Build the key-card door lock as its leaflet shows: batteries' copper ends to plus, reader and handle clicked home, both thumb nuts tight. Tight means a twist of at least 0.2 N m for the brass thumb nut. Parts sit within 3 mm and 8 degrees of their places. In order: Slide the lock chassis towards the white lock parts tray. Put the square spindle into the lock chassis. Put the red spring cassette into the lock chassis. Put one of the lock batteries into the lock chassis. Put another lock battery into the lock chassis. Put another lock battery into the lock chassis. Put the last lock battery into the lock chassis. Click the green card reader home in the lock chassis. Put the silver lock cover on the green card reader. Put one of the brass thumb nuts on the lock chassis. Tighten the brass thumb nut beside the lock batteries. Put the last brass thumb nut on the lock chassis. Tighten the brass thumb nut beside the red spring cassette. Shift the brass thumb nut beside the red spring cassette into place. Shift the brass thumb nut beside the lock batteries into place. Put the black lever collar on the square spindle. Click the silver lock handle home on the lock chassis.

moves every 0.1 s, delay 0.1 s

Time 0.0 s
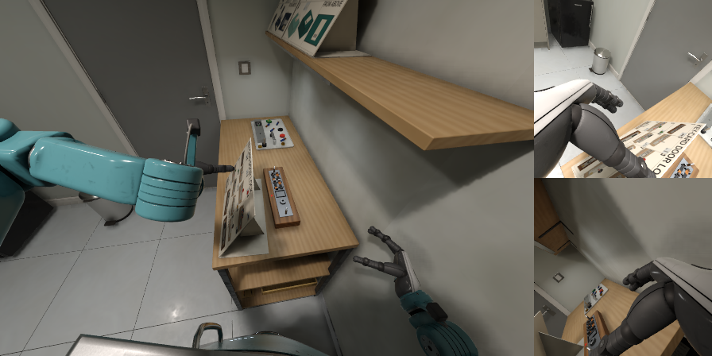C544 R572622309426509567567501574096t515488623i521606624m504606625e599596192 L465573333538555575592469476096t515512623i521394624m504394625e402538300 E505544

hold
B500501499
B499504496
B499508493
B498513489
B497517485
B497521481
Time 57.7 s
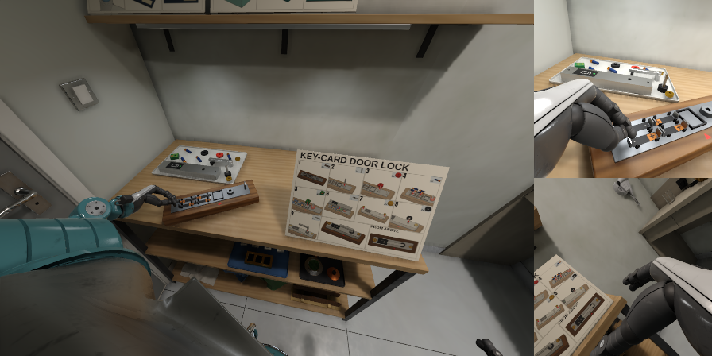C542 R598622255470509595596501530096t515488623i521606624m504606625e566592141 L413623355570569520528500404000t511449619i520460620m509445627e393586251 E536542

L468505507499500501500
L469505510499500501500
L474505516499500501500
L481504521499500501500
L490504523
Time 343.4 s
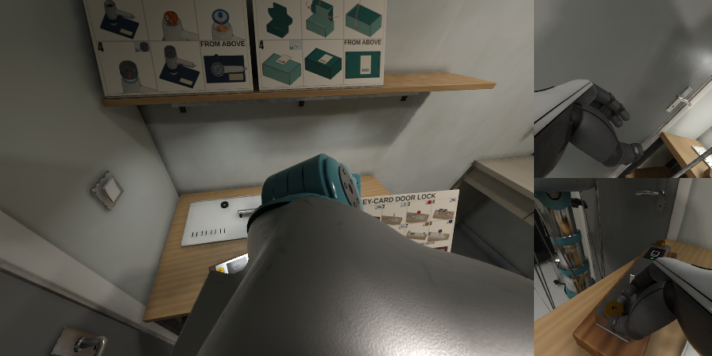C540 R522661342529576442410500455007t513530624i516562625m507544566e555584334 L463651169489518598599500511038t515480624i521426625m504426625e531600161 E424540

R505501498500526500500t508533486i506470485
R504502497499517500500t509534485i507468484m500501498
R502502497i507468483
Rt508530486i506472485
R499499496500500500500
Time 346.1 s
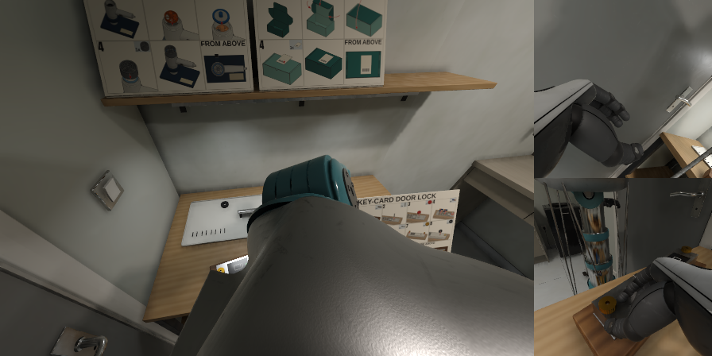C540 R522661342552576460439499421017t515525625i515570626m506544574e545584341 L463651169489517598599500511038t515480624i521426625m504426625e531600161 E424540

R502502500500499500500
Ri499499500
R501502499
Ri499498500
hold
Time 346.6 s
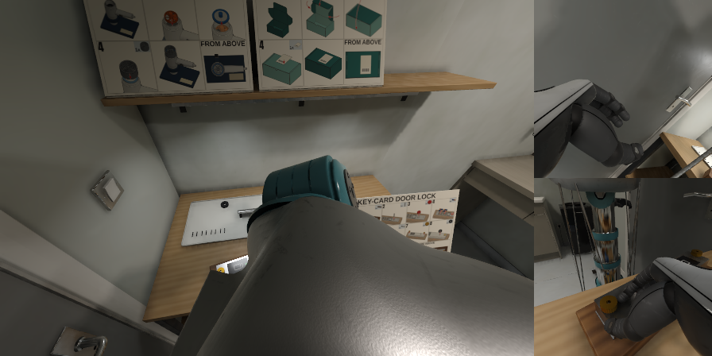C540 R522661342552576461441499420017t515525625i514570626m506544574e545584341 L463651169489517598599500511038t515480624i521426625m504426625e531600162 E424540

R501501500t500498500i500501500
R501493500t500496500i500503499
R500484501i500504499
R494473505
R487464509500498500500i500501500
R485455509502492499500
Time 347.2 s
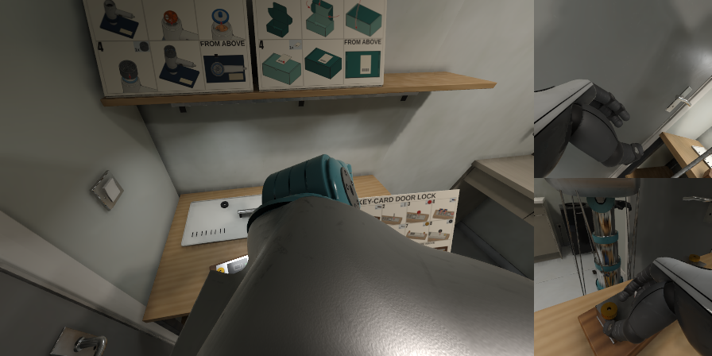C540 R520653343553576461441500419023t515521625i515573625m506544575e548578344 L462651169489517598599501511038t515480624i521426625m504426625e531600161 E424540

R487448505503486498500
R489445494503480498500
R490445482502477499500e502473511
R489452467500478499500e500480508
R487463457499480499500
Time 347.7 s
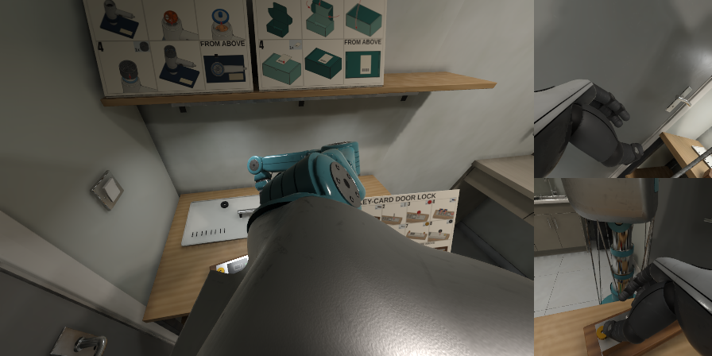C540 R514626341562577484469505405023t515521625i515573625m506544574e550564350 L462651169489517598599500511038t515480624i521426625m504426625e531600161 E424540

R485483455497478500500
R485503459496476502500e462484523
R492519474496479502500e462490519
R498528489496482502500e476513505
R501533497497483503500
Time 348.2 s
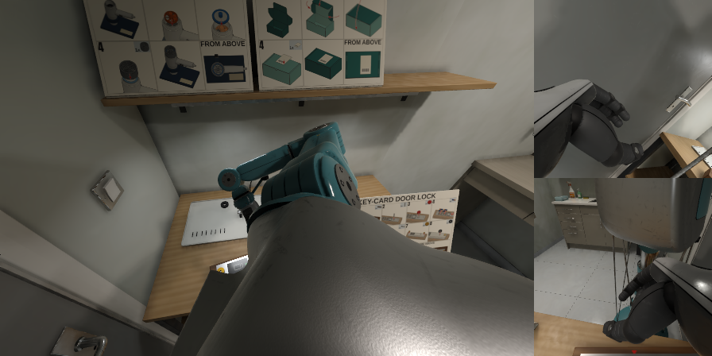C540 R509624323564577506507502400023t515521625i515573625m506544574e536562357 L463651169489517598599500511038t515480624i521426625m504426625e531600161 E424540

R505540502498478503500e488535490
R510546508499473502500e486530491
R514543511500471501500e487521494
R518534511501472501500e492513495
R517523510501476501500
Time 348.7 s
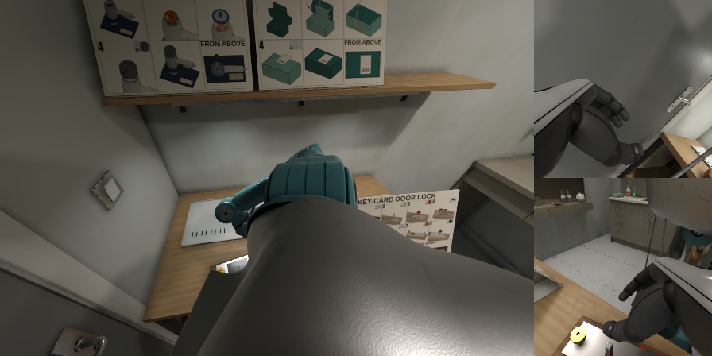C540 R514647328552579533553500415023t515521625i515573625m506544575e530576352 L463651169489518598599500511038t515480624i521426625m504426625e531600161 E424540

R514515508501482501500
R508507505501490500500
R503502502
hold
hold
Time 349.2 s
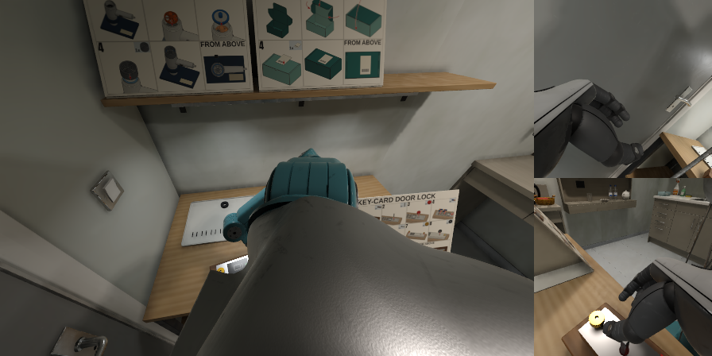C540 R518651331546579542567501426023t515521625i515573625m506544575e530577351 L462651169489517598599500511038t515480624i521426625m504426625e531600161 E424540

R507507506t500501500i500499500
R512514512
R513517513499500500500
R509516509
R507516506
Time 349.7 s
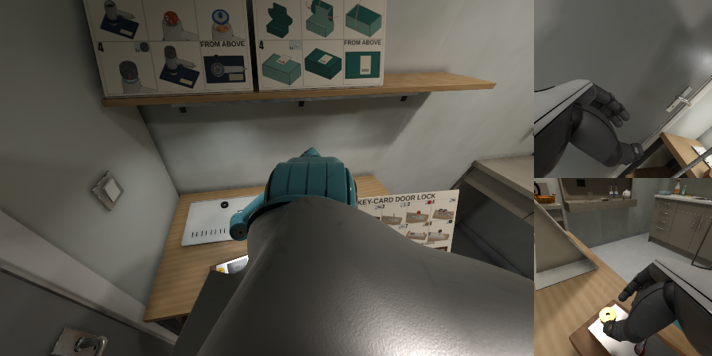C540 R522657335546579541567500426022t515522625i515573625m506544574e531577351 L462651169489517598599501511038t515480624i521426625m504426625e531600161 E424540

R506515505
R504509503
hold
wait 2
Rt500505500i500495500
hold
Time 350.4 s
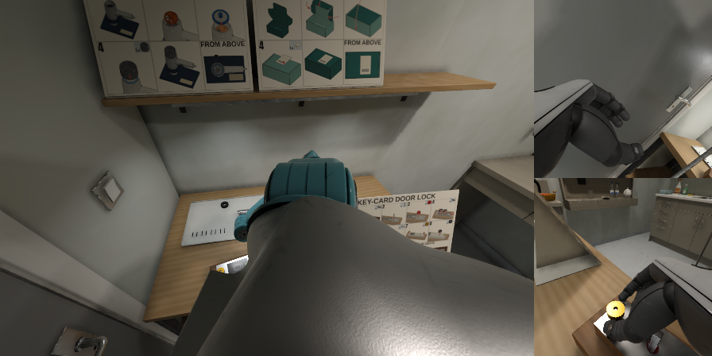C540 R524661336546579541567500426020t515522625i515572625m506544574e532578350 L462651169489517598599500511038t515480624i521426625m504426625e531600161 E424540

Rt500505500
Rt500505500i500495500
Rt500505500i500495500
Ri500495500
R500501500t500501500i500499500
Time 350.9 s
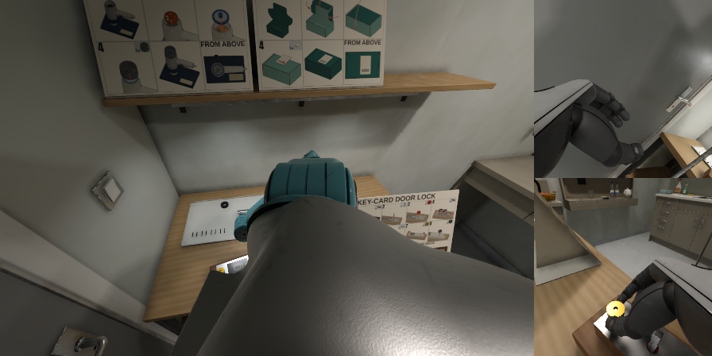C540 R524661336546579541567500426011t515528625i515566626m506544574e532578350 L462651169489517598599500511038t515480624i521426625m504426625e531600161 E424540

Rt501514496i502486496m500500498
Rt503528489i505473489m500500497
Rt504537482i507464482
Rt504536483m500500497
Rm500500497
Rt506534484m500500497
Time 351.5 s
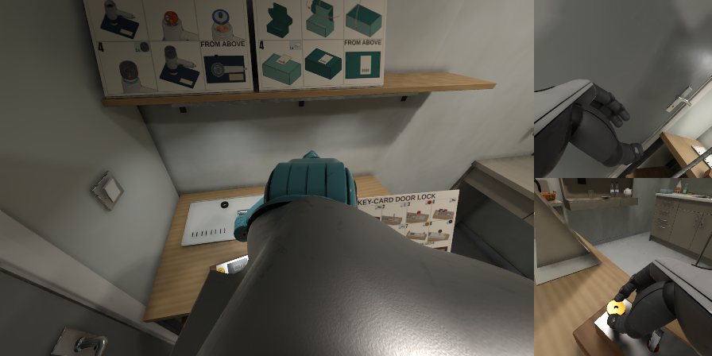C540 R524661337546579541567500426007t513532624i517563625m506544571e532578350 L462651169489517598599500511038t515480624i521426625m504426625e531600161 E424540

Rm500500497
Rt508535483m500500497
R499501498500502501500
R498501499500506501500m500500497
R498501499500511501500
R498501499500514500500m500500497
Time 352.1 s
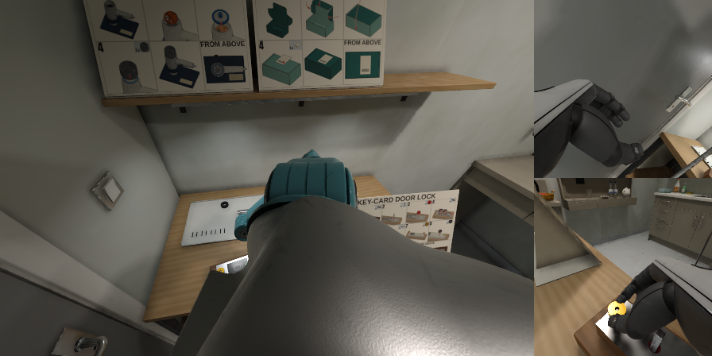C540 R524661337547579539563501423007t513531624i516564625m506544566e532578351 L462651169489517598599501511038t515480624i521426625m504426625e531600161 E424540

R498501499499513500500
R498501499499509501500
Rt511535484m500501499
hold
hold
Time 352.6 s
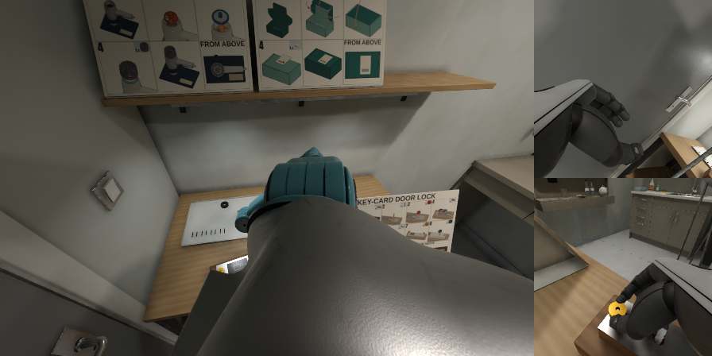C540 R524661337552579533552501415008t512532623i516564625m506545563e532576351 L462651169489517598599501511038t515480624i521426625m504426625e531600161 E424540

R500500500500500500500
hold
hold
hold
Rt508522492i503478492
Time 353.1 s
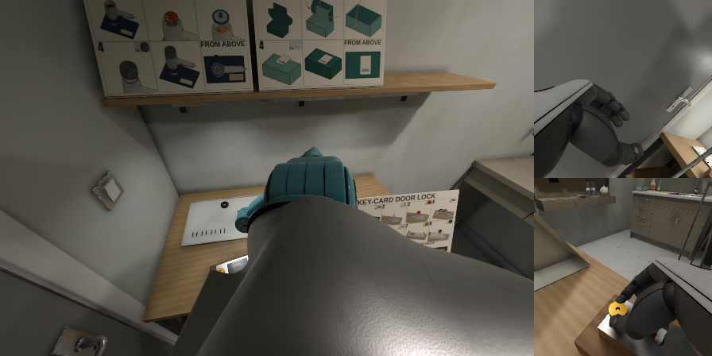C540 R524661337552579533553501415008t512531623i517564625m506545563e532576351 L462651169489517598599500511038t515480624i521426625m504426625e531600161 E424540

Rt501504499i500496499
Rt500499500i500501500
Rt500498500i500501500
Rt500498500i500501500
Rt500498500i500502500
Rt501492500i499506499m500499503
Rt503492500i499507499m500499506
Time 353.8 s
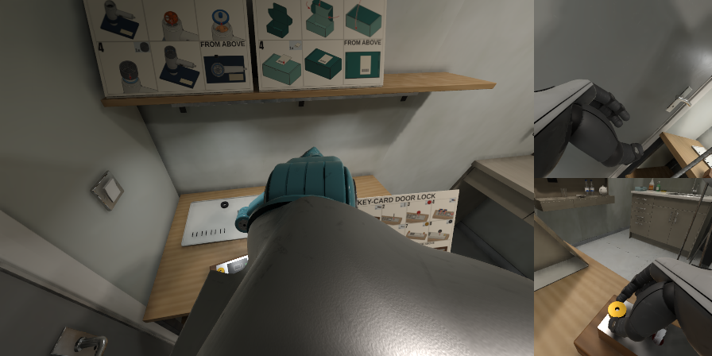C540 R524661337552579533552501415014t512527624i516568625m506545563e532576352 L462651169489517598599500511038t515480624i521426625m504426625e531600161 E424540

Rt504492501i499504500
Rt502498501i499500501m500500506
Rt501501501m500500506
Rt500502500
Rm500500502
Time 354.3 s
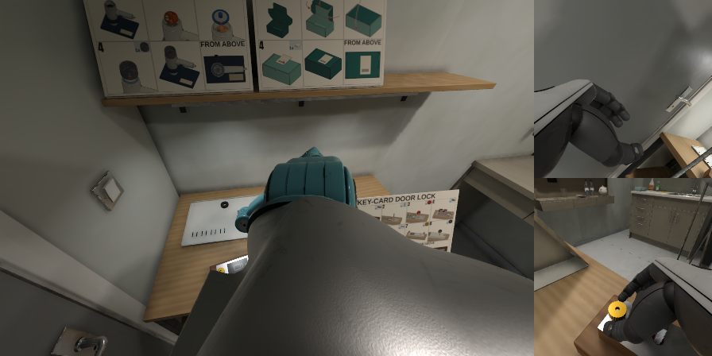C540 R524661337552579533552501415020t515522625i515571626m506544573e532576351 L462651169489517598599500511038t515480624i521426625m504426625e531600161 E424540

Rm500500502
Rm500500501
Rt500499500i500501499
R497494498500501500500
R493487495
R485478493500504500500
R477471492501507501500
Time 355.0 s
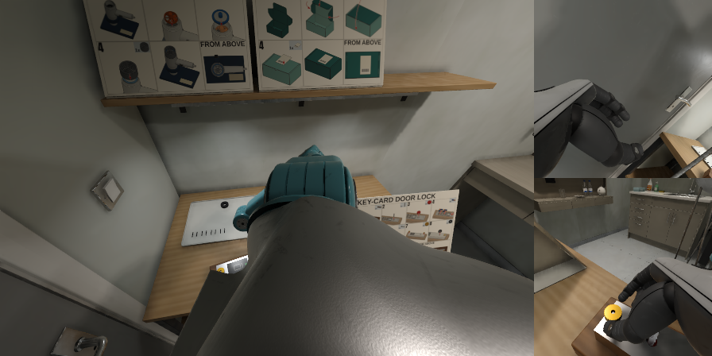C540 R521656335553579531550501413021t515522624i515572625m506544574e532574353 L462651169489517598599500511038t515480624i521426625m504426625e531600161 E424540

R464471491502513501500
R453476490503519501500
R444486488502522502500
R441494487502523502500
R441499487501522501500e469522491
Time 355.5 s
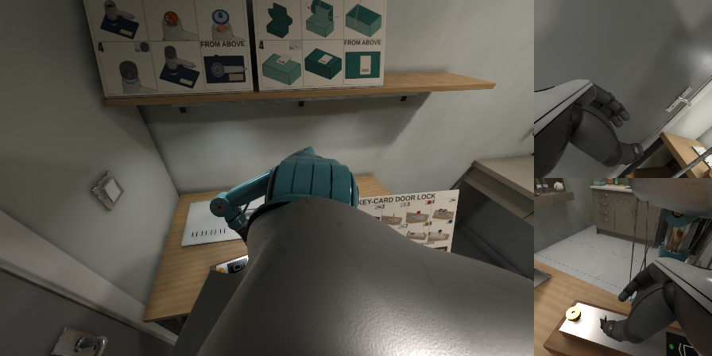C540 R497646329558580516520506402021t515522624i515572625m506544574e524579352 L462651169489517598599500511038t515480624i521426625m504426625e531600161 E424540

R441500487500521501500e466519491
R440500487498520501500
R441501486497519501500
R442505486497517500500
R445509486497515500500
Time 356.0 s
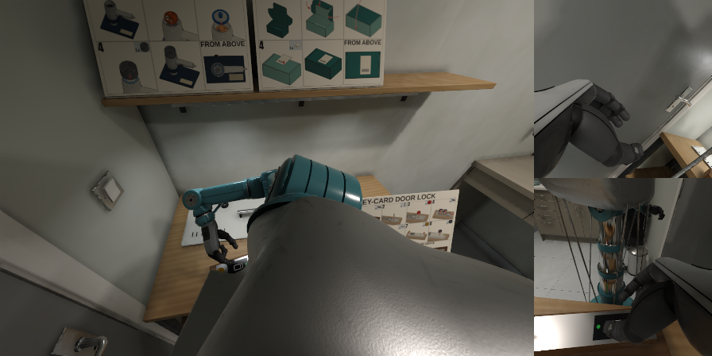C540 R466646321560580493484503401021t515522624i515572625m506544574e505589344 L462651169489518598599501511038t515480624i521426625m504426625e531600161 E424540

R455512488497512500500
R467513491498509500500
R481509495
R493504498500502501500
hold
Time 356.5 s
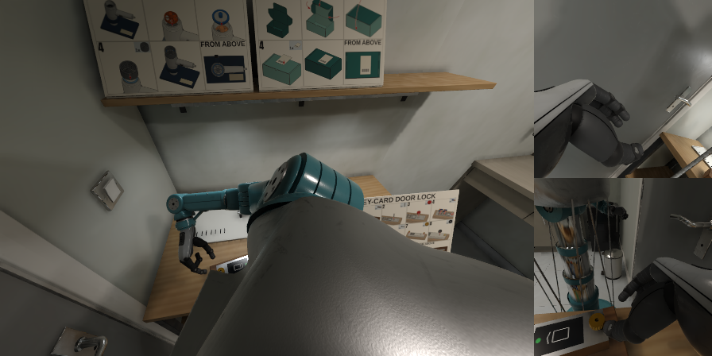C540 R451651316559579481471499404021t515522624i515572625m506544574e492593337 L462651169489517598599500511038t515480624i521426625m504426625e531600161 E424540

hold
hold
R509507499501499500500
R517514498501498499500
R517517497
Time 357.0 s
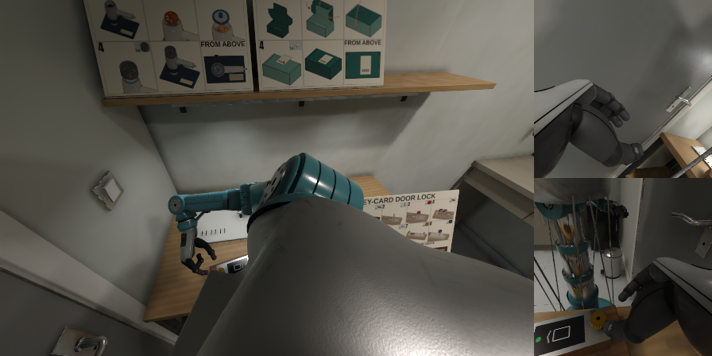C540 R454654316559579483472500404021t515522624i515572625m506544574e495594338 L462651169489517598599500511038t515480624i521426625m504426625e531600161 E424540

R512517497
R509517497
R508515498
R505510499
hold
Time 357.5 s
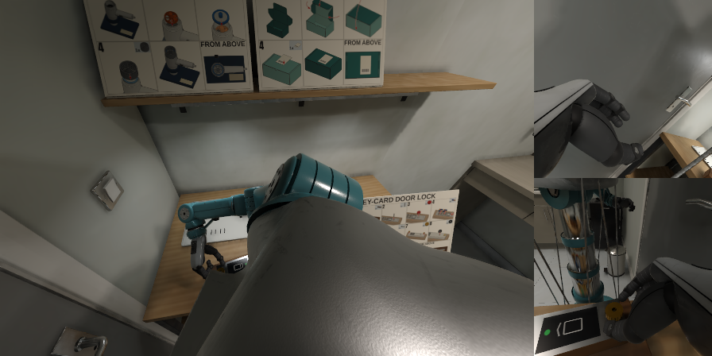C540 R459661315559579483472500404021t515522624i515572625m506544574e497596336 L462651169489517598599500511038t515480624i521426625m504426625e531600161 E424540

hold
hold
Rt500505500i500496500
hold
Rt500505500
Rt500504500i500496500
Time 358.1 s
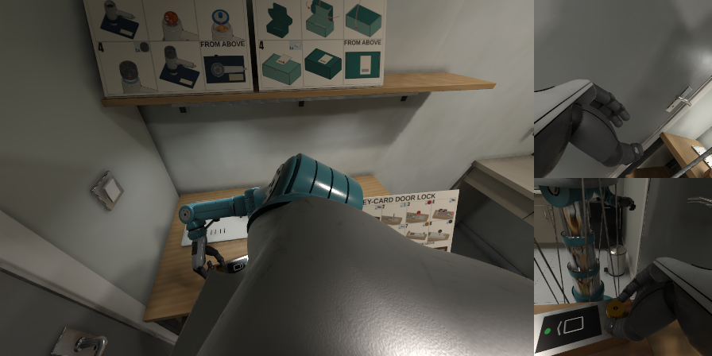C540 R459661315559579483472500404015t515526624i515569625m506544574e497596336 L462651169489517598599500511038t515480624i521426625m504426625e531600161 E424540

Rt500504500
Rt500504500i500496500
Rt500499500i500496500
Ri500496500
Rt501507498i501494498
Rt502523493i503481493m500500497
Rt504535486i506469486
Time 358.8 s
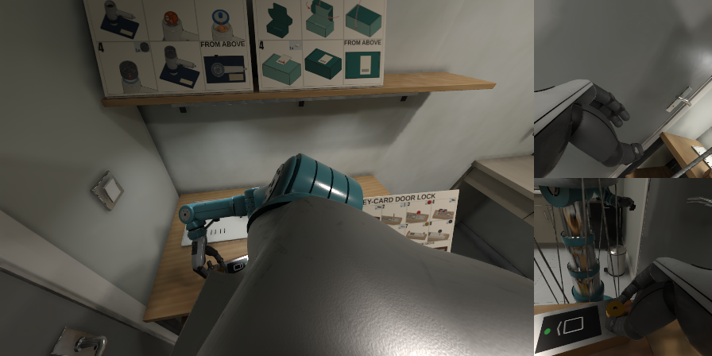C540 R459661315559579483472500404009t515529624i516564625m506544574e497596336 L462651169489517598599500511038t515480624i521426625m504426625e531600161 E424540

Rt504537483i506467483m500500497
Ri507466483m500500497
Rm500500497
Rm500500497
Rm500500497
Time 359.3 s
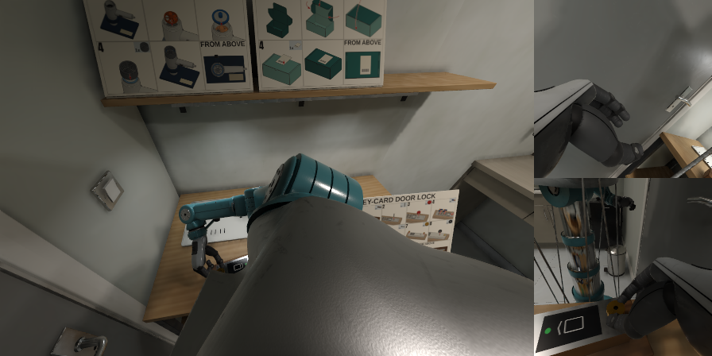C540 R459661315559579483472500404007t516531624i515563625m507544568e497596336 L462651169489517598599500511038t515480624i521426625m504426625e531600161 E424540

hold
R500500500500501500500m500500497
R500499500500507500500
R500499501500513500500m500500497
R500500501500516501500
R500500501500516501500
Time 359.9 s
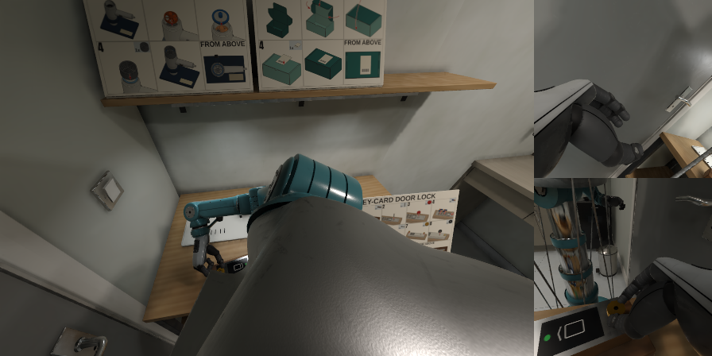C540 R459661315556579475458501409007t514531624i515563625m507544564e502596337 L462651169489517598599501511038t515480624i521426625m504426625e531600161 E424540

R500499500499510500500m500501499
R500499499499504500500
R499500499
hold
hold
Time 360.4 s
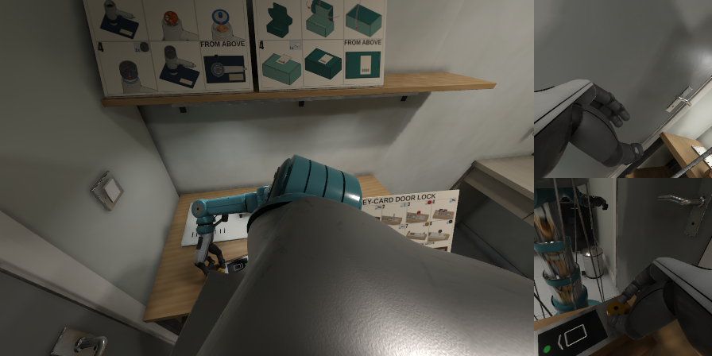C540 R459661315553579469450500413008t514531624i515563625m507545563e505596338 L462651169489517598599501511038t515480624i521426625m504426625e531600161 E424540

R500500500500507500500
R500500500500513500500
R501500501500516501500
R501500501500516501500
R500500501500511500500
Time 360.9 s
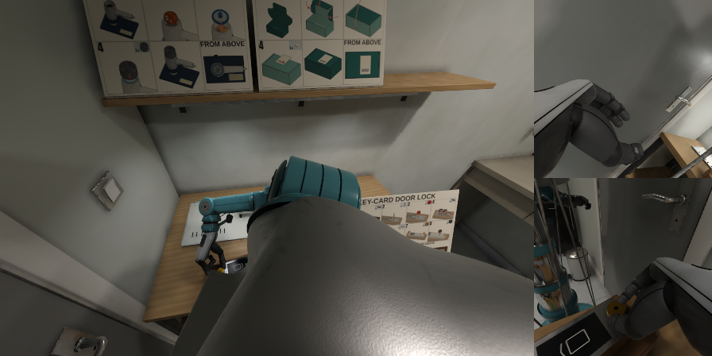C540 R459661315546579459433500425008t514531624i515563625m507545563e513596339 L462651169489517598599501511038t515480624i521426625m504426625e531600161 E424540

hold
hold
R500500500500507500500
R501500501500514501500
R501500501499517501500
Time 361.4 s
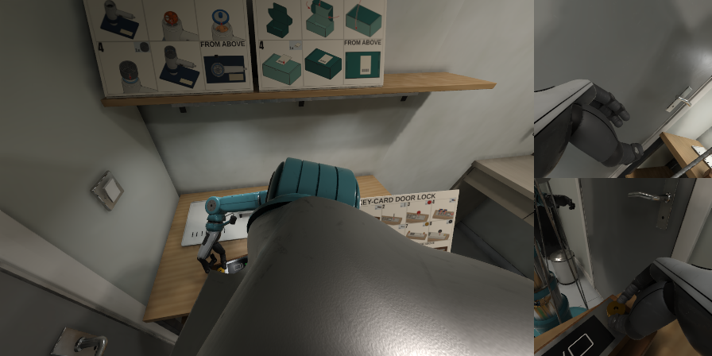C540 R460661315539579453422500437008t513531624i515563625m507545563e519595339 L462651169489517598599501511038t515480624i521426625m504426625e531600161 E424540

R501500501499516500500t507535483
R500500501500510500500
hold
hold
Rt507527489i505474489
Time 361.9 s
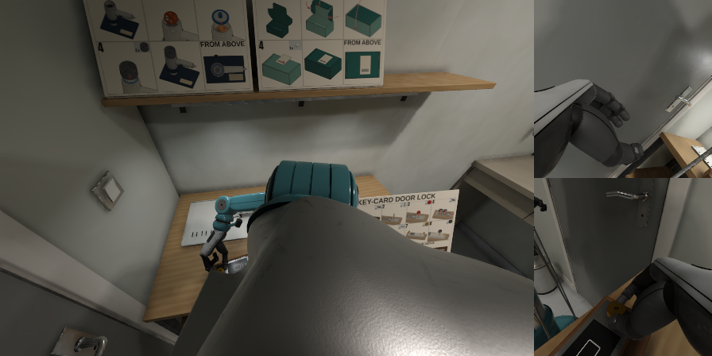C540 R460661315533579448415500447007t513532623i515563625m507545563e525595339 L462651169489517598599501511038t515480624i521426625m504426625e531600161 E424540

Rt502510497i501491497
Rt500499500i500501500
Rt500499500
Rt500499500i500502500
Rt500499500i500502500
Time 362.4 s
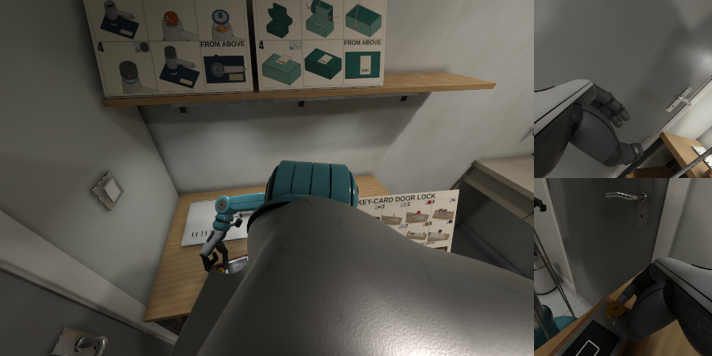C540 R460661315533579448415500447012t513528624i515566625m507545563e525595339 L462651169489517598599500511038t515480624i521426625m504426625e531600161 E424540

Rt500494500i500506500m500500502
Rt501493500m500499506
Rt502493500i500503500
Rt502497500m500500506
Rt502500500m500500506
hold
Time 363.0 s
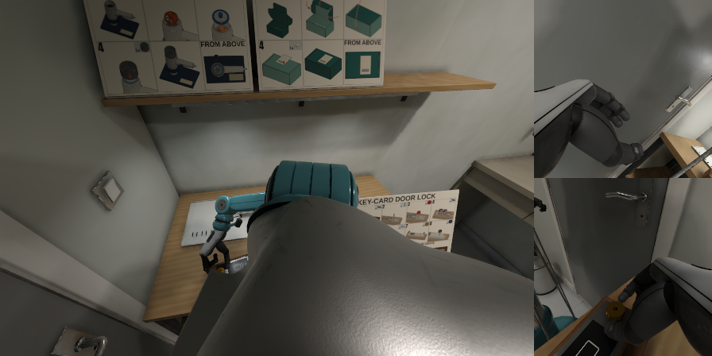C540 R460661315533579448415500447021t514521624i515571625m507544570e525595339 L462651169489517598599500511038t515480624i521426625m504426625e531600161 E424540

Rm499500502
Rm499500502
hold
Rm500500501
R500500500500498500500
R500500499500495500500
R498501498500484500500
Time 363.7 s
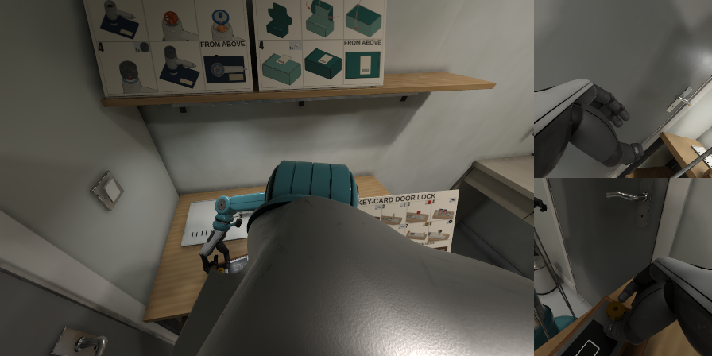C540 R460661315534579449416500445020t515522624i515571625m506544574e523595339 L462651169489517598599500511038t515480624i521426625m504426625e531600161 E424540

R496501496500469500500
R495500495500458500500
R496499495500454500500t499501501
R497499497500463500500
R499499499501481500500
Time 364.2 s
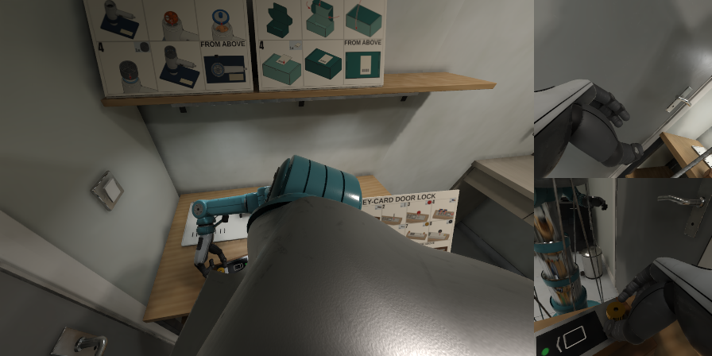C540 R459661314558579480468499405020t515523625i515571625m506544574e499596336 L463651169489517598599500511038t515480624i521426625m504426625e531600161 E424540

hold
hold
hold
Rt500504499i500499500
Rt500506499i500496500
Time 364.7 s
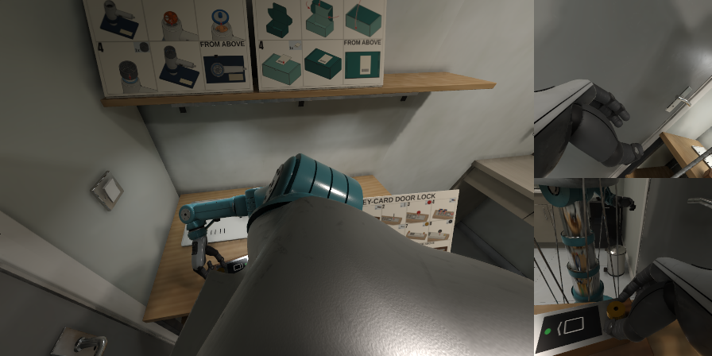C540 R459661315559579483472500404019t515523625i515571625m506544574e497596336 L462651169489517598599500511038t515480624i521426625m504426625e531600161 E424540

Rt500506500
Rt500504500
Rt500499500i500496500
Rt500498500
Ri500496500
Ri500496500
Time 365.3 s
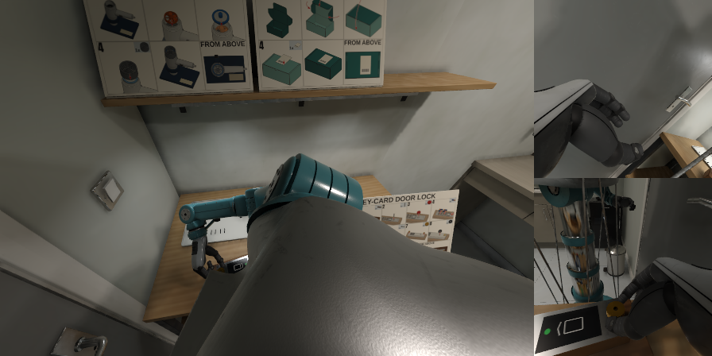C540 R459661314559579483472500404013t515526624i515564625m506544574e497596336 L462651169489517598599500511038t515480624i521426625m504426625e531600161 E424540

Rt501508498i501494498
R500500500t502522493i503481493m500500497
Rt504534486i506469485
Rt504536484i506467483m500500497
Rm500500497
Ri507467483m500500497
Rm500500497
Rm500500497
hold
Rt506535484m500500497
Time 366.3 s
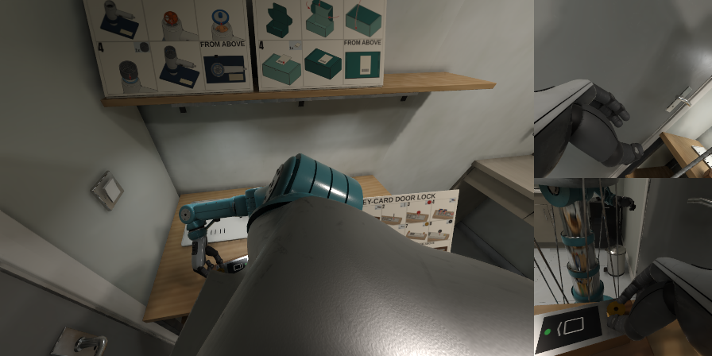C540 R459661314559579483472500404008t514530624i515563624m506544567e497596336 L462651169489517598599500511038t515480624i521426625m504426625e531600161 E424540

R499500500499503500500
R500500501499510500500m500500497
R500500501500515500500
R500500502500517500500
R500500501500514500500m500501499
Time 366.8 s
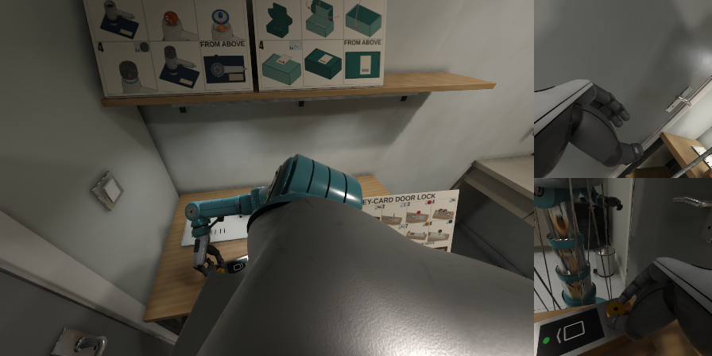C540 R459661315555579473456500410008t514530624i515563625m506544564e503596337 L462651169489517598599501511038t515480624i521426625m504426625e531600161 E424540

hold
hold
hold
R500500501500508500500
R501500501500514500500e518497506
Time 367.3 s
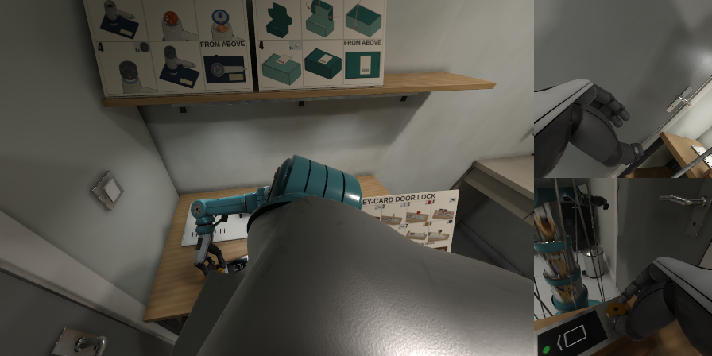C540 R459661315553579468447500415008t513530624i515563625m506545563e507596338 L462651169489517598599500511038t515480624i521426625m504426625e531600161 E424540

R501500502499517500500
R501500502499516500500
R500500501500511501500
hold
hold
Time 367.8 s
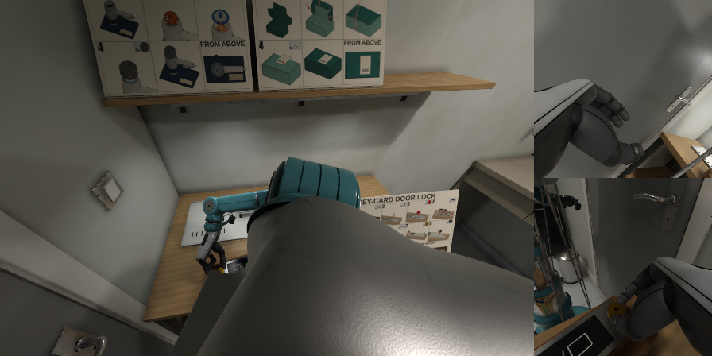C540 R459661315544579458431500428008t512531623i515563625m506545563e515595340 L462651169489517598599501511038t515480624i521426625m504426625e531600161 E424540

R500501501499508500500
R501501502499514500500t510534484
R502501501499517500500
R504501499499516500500
R504500497500510500500t508532485i506470485
